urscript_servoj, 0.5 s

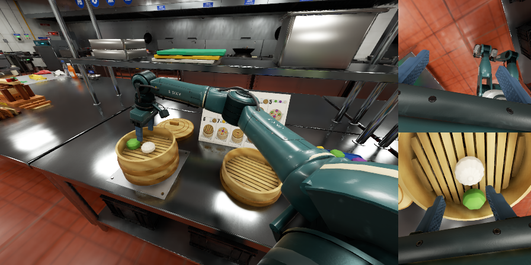R joints 92 22 -81 66 -93 85 0, 610 -106 971, 18 16 -97, -69 73 -1, 66. L joints -4 136 19 85 136 -103 10, 372 402 1208, 0 0 -100, 0 -100 0, 110. Torso joints 337. Base. Head -32 34. Camera 104 -47 1283, 70 -44 -56, -53 -85 0
servoj([1.6077, 0.3892, -1.4222, 1.1501, -1.6155, 1.4897, 0.0021]) # right
rq_move(101) # right
servoj([-0.0707, 2.3656, 0.3359, 1.4883, 2.3666, -1.7945, 0.1825]) # left
rq_move(0) # left
set_torso([0.337])
set_base([0.000, 0.000, 0.0000])
set_head([-0.5576, 0.5941])

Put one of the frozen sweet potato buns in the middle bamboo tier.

servoj([1.6108, 0.7809, -1.4273, 1.5747, -1.5393, 1.5766, -0.0252]) # right
servoj([-0.0714, 2.3677, 0.3370, 1.4859, 2.3672, -1.7959, 0.1819]) # left
